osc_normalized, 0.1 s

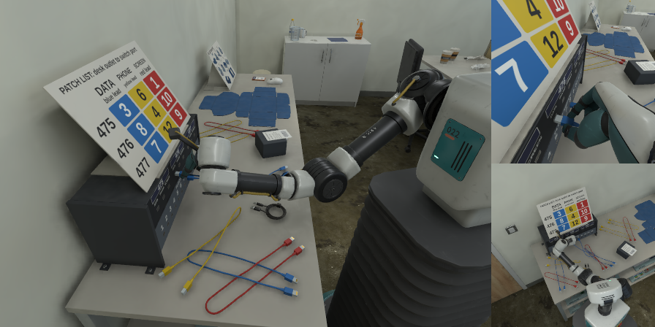R 644 -307 181, 53 -20 -82, -32 -95 2, 3, tips 16 33 124, 16 58 125, 7 45 62, -11 43 56, -22 42 51. Base. Camera 607 374 683, -17 -79 -58, -98 22 0

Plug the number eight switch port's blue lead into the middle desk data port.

[0.005, -0.007, -0.003, 0.000, 0.000, 0.000, 1.00, 0.000, 0.000, 0.000, 0.000, 0.000, 0.000, 0.000, 0.000, 0.000, 0.000, 0.000, 0.000, 0.000, 0.000, 0.000, 0.000, 0.000, 0.000]
